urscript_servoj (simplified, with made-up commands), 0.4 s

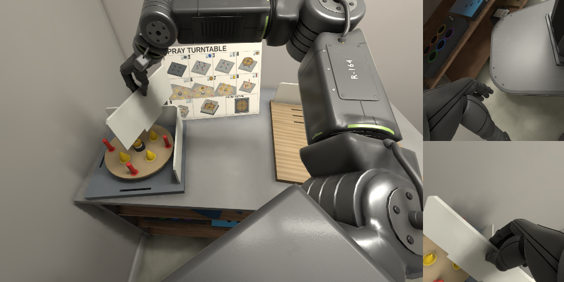R joints 114 41 -103 102 92 -54 25, 551 -86 1094, 1 0 -100, 78 62 1, 0, tips 12 33 103, 20 46 105, 5 46 105, -9 36 47, -19 36 42. L joints 13 35 -106 61 -12 -19 64, 110 258 432, -30 35 -89, -57 68 46, 81, tips 13 10 103, 18 -89 104, 3 -90 105, -11 -90 102, -24 -88 86. Torso joints 712. Base. Head -32 52. Camera 117 -40 1376, 52 -33 -79, -53 -85 0
right: servoj([1.9818, 0.7161, -1.7998, 1.7749, 1.6106, -0.9454, 0.4391])
right: rq_move(255)
right: set_thumb([0.012, 0.033, 0.103])
right: set_index([0.020, 0.046, 0.105])
right: set_middle([0.005, 0.046, 0.105])
right: set_ring([-0.009, 0.036, 0.047])
right: set_little([-0.019, 0.036, 0.042])
left: servoj([0.2203, 0.6141, -1.8414, 1.0700, -0.2136, -0.3318, 1.1248])
left: rq_move(0)
left: set_thumb([0.013, 0.010, 0.103])
left: set_index([0.018, -0.089, 0.104])
left: set_middle([0.003, -0.090, 0.105])
left: set_ring([-0.011, -0.090, 0.102])
left: set_little([-0.024, -0.088, 0.086])
set_torso([0.712])
set_base([0.000, 0.000, 0.0000])
set_head([-0.5620, 0.9034])

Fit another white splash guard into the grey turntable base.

right: servoj([1.8763, 0.3646, -1.7043, 1.4231, 1.7617, -0.9272, 0.1485])
right: set_thumb([0.018, 0.069, 0.081])
right: set_index([0.016, 0.026, 0.095])
right: set_middle([0.004, 0.028, 0.094])
right: set_little([-0.018, 0.036, 0.042])
left: servoj([0.2204, 0.6159, -1.8412, 1.0733, -0.2140, -0.3333, 1.1248])
set_base([0.000, 0.000, 0.0001])
